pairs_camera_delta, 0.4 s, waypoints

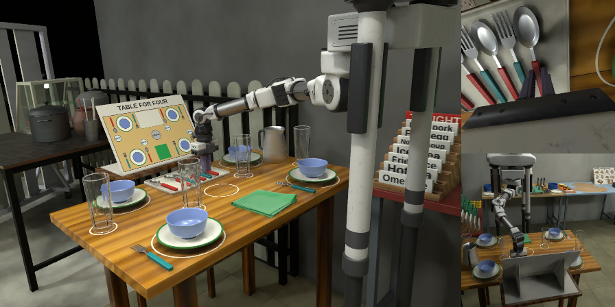R -100 65 1492, 5 96 26, 70 -22 68, 13. Base. Camera 1216, -5 -96 -27

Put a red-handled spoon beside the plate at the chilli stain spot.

position x=+17 y=-104 z=-44 rotation rx=+0.1 ry=+0.0 rz=+0.1 grip=-13 | base forward=+0 left=+0 turn_left=+0.0
